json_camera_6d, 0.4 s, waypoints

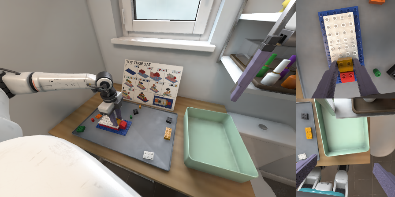R 281 16 223, 0 77 64, 85 34 -40, 128. L -173 128 561, 0 77 64, 28 -62 73, 36. Base. Head 31 40. Camera 514, 0 -77 -64
{"right": {"position": [0.281, 0.016, 0.223], "rotation": [0.522, -0.548, 0.653, 0.853, 0.336, -0.399], "gripper": 0.128}, "left": {"position": [-0.173, 0.128, 0.561], "rotation": [-0.959, -0.183, 0.217, 0.284, -0.616, 0.735], "gripper": 0.036}, "base": [0.000, 0.000, 0.000], "head": [0.549, 0.699]}

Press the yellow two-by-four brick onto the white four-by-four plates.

{"right": {"position": [0.281, 0.016, 0.223], "rotation": [0.522, -0.549, 0.653, 0.853, 0.336, -0.399], "gripper": 0.128}, "left": {"position": [-0.172, 0.120, 0.554], "rotation": [-0.959, -0.183, 0.217, 0.284, -0.616, 0.734], "gripper": 0.045}, "base": [0.000, 0.000, 0.000], "head": [0.549, 0.699]}
